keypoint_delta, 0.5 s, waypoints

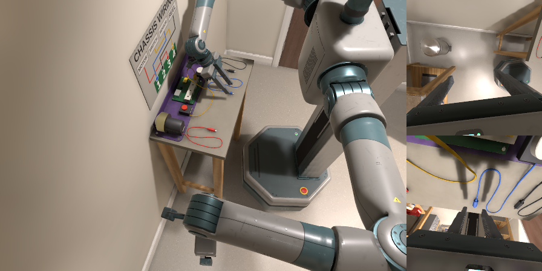R 68 975 788, 54 82 -17, 29 0 96, 44. L -24 778 107, 0 100 0, 5 0 100, 128. Base. Camera 1874, -5 88 48, 100 5 0

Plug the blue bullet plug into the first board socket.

R486543507531478512520478467 L500500500499500501499500501 B500500500
